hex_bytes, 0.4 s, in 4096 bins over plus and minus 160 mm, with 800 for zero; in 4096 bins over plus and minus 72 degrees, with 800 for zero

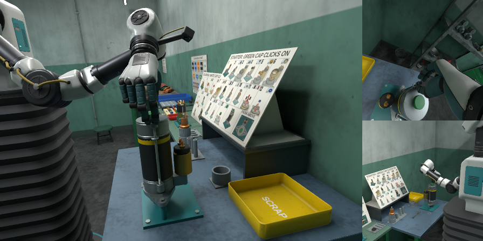R -68 109 466, 3 100 -2, -8 -2 -100, 16, tips 14 31 125, 24 62 126, 6 62 126, -10 40 65, -21 39 60. Base. Camera 361, -2 25 97, 100 7 0

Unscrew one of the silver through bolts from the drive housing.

7FD800807800800800F558068498008007B48008007B3800800800800800800800800800800
